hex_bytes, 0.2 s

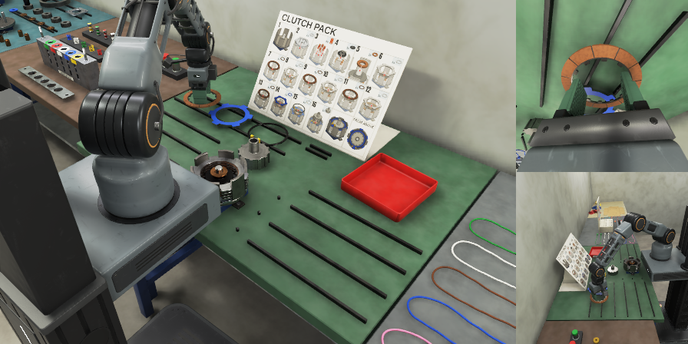R -173 650 1198, 0 100 1, 8 -1 100, 56. Base. Camera 703, 0 62 78, 100 1 0

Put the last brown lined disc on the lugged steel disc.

7125EF78580080F6D2567800800800
